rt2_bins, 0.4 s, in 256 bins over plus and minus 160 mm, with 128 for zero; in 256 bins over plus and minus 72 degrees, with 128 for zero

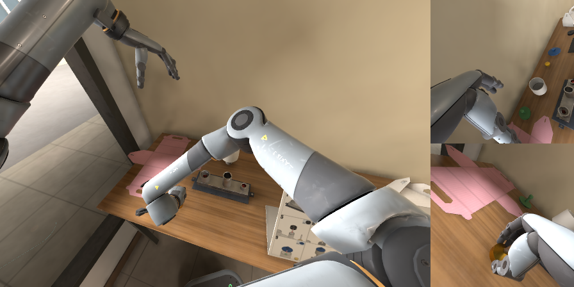R 446 80 865, 1 1 -100, 96 -28 1, 32, tips 16 23 123, 26 70 124, 6 71 124, -13 41 61. L 633 47 1334, 0 -1 -100, -48 88 -1, 96, tips 17 13 122, 29 -106 123, 6 -107 125, -18 -107 121. Base. Camera 131 -18 1500, 71 -17 -69, -23 -97 0

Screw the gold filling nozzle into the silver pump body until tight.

0 129 80 179 127 128 122 210 129 128 128 128 128 128 128 128 128 128 128 127 128 128 128 128 128 128 0 128 128 128 128 128 128 128 128 128 128 128 128 128 128 128
